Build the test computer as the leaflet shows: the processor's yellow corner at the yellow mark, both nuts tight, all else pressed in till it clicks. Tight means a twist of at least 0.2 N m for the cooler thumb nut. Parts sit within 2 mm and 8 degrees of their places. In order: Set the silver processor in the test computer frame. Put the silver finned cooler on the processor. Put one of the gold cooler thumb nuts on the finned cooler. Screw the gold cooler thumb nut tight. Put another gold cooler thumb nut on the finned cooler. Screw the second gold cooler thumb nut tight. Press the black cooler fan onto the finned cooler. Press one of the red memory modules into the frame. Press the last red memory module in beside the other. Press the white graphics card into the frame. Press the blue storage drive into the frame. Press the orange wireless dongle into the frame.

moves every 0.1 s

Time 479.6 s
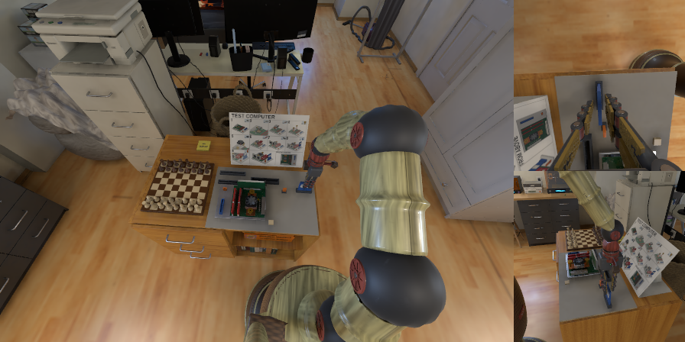C557 R564715373501600499492499400024e556564307

hold
hold
hold
hold
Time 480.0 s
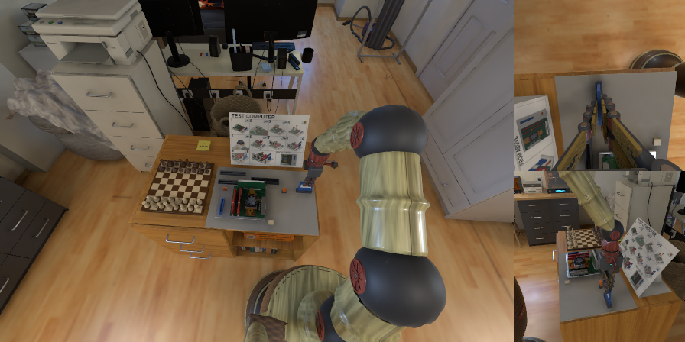C557 R564715373501600499492499400007e556564307

hold
hold
R501491499
R500484499
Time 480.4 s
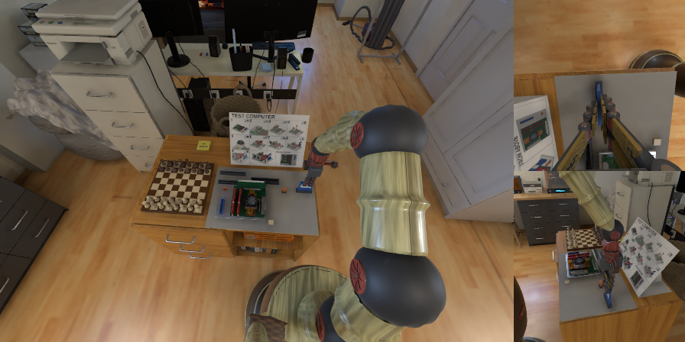C557 R564714373501600499492499400006e556563307

R499476499
R495474497500501500500
R484473495501504501500
R471476492500507501500
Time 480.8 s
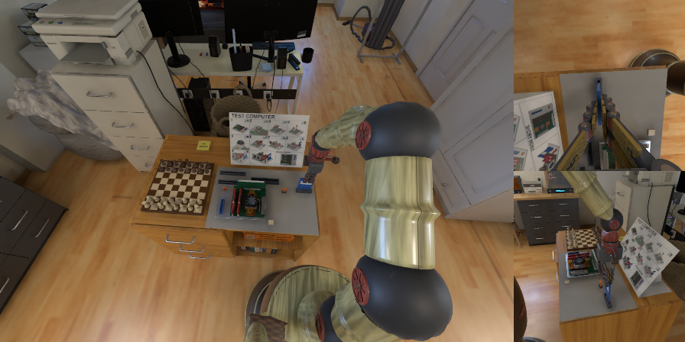C557 R561705372500600500490500401006e554557301

R457480489500510500500
R446483487499513500500
R440486485500517501500
R439487485500521501500
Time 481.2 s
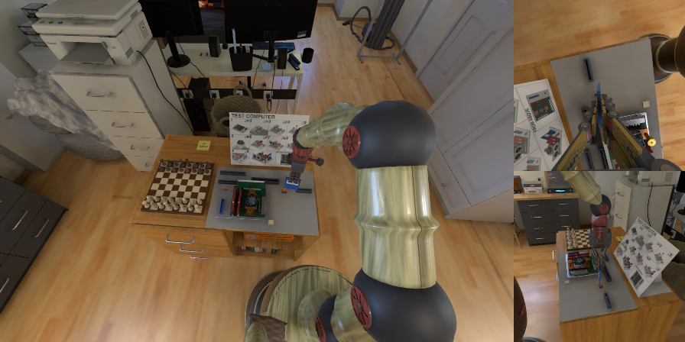C557 R541698368501600500472501404006e545552295

R440489484500525501500
R440489485500528501500
R439491485500532502500
R438492485499536502500
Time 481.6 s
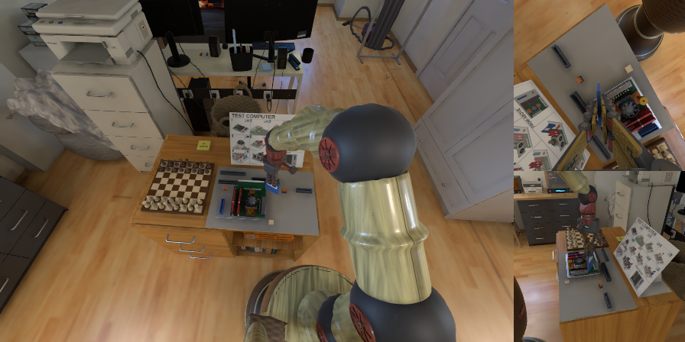C557 R516694363502600501438502422006e534550290

R438493485499537502500
R438494485500536501500
R439495485500534501500
R439497485500531502500
